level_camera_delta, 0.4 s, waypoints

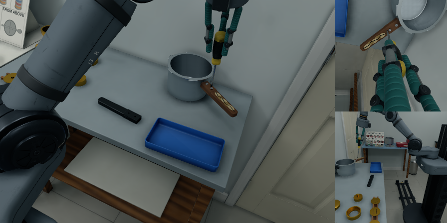R 168 321 596, 13 97 18, -64 -5 77, 33. Base. Camera 592, 7 69 72, 99 -10 0

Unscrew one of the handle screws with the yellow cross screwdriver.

R506513509502504500467 B500500500
